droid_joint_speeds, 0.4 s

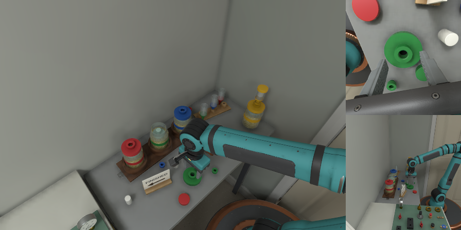R joints -7 -21 131 0 70 102, 417 44 842, 0 0 -100, 100 -9 0, 54. Camera 194 389 1595, 46 -50 -73, -75 -67 -2

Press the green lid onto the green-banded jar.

[0.00, 0.03, 0.10, 0.00, -0.13, 0.00, 0.51]
